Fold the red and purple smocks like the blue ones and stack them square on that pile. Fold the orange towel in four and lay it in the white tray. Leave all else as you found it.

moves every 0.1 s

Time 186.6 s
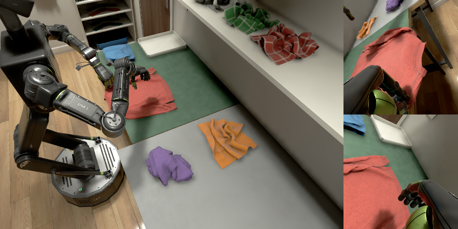C549 R456708487507600500542497590062t515508624i521586625m504586626r488586621l473588609e442677391 L400743518507600503423503564000t517460623i523453624m505453625r487453622l472451609e323689584

R499516500e500517501 Le503512503
R500517499e500518500 Le504513503
R500517499e500519500 Le504512504
R499516499e500517501 L500499500e504511503
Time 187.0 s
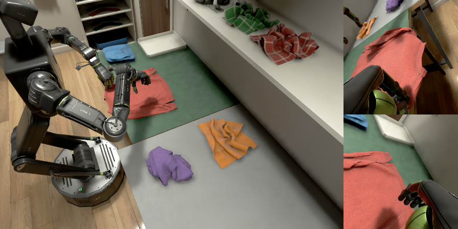C549 R456716487507600500542497590062t515508624i521586625m504586626r488586621l473588609e442685391 L399743518507600503423503564000t517460623i523453624m505453625r487453622l472451609e324694586

R499514500e500515501 Le504510502
R499510500e500512501 Le503508502
R499507500e500508500 L499500499
R499503499e500504500
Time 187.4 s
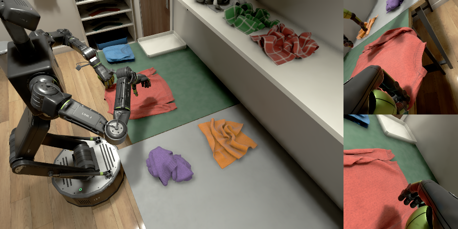C549 R456720487507600500542497591062t515508624i521586625m504586626r488586621l473588609e442691391 L400743518507600503423503564000t517460623i523453624m505453625r487453622l472451609e325698586

hold
hold
hold
L497500500 B501499500
L494500501 B503498500
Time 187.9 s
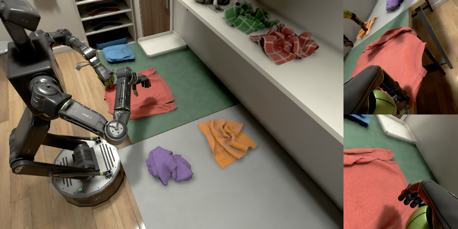C549 R456720487507600500542497590062t515508624i521586625m504586626r488586621l473588609e442691391 L399743518507600503423503564000t517460623i523453624m505453625r487453622l472451609e325698587

L492499501 B506496500
L490499501 B509494500
L489499501 B510493500
L489500502500500501500 B510493499
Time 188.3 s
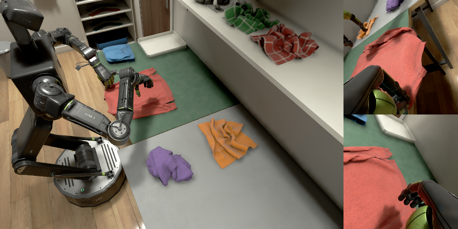C549 R460720487507600500542497590062t515508624i521586625m504586626r488586621l473588609e446691390 L399743519507600503423503564000t517460623i523453624m505453625r487453622l472451609e325696587

L489499501 B509494499
L491499501 B506495500
L494499500 B503497500
hold
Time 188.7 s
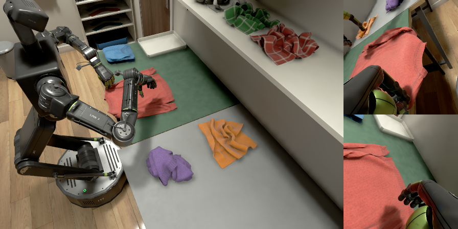C549 R464721486507600500543497590062t515508624i521586625m504586626r488586621l473588609e449691389 L400743518506600503423503564000t517460623i523453624m505453625r487453622l472451609e325694587

hold
hold
hold
hold
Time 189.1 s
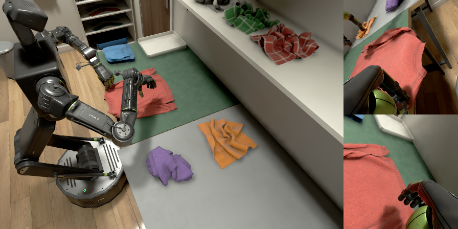C549 R463720486507600500543497590062t515508624i521586625m504586626r488586621l473588609e449691389 L399743518506600503423503564000t517460623i523453624m505453625r487453622l472451609e325694587

hold
hold
R499499508500501500500
R500499517500502501500
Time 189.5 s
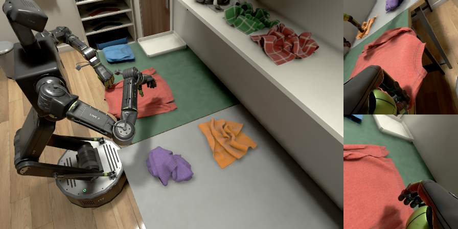C549 R463720488507600500543497590062t515508624i521586625m504586626r488586621l473588609e450691391 L399743518506600503423503564000t517460623i523453624m505453625r487453622l472451609e325694587

R500500527500504501500
R500500534501505501500
R499500536501505501500
R499500535500506501500
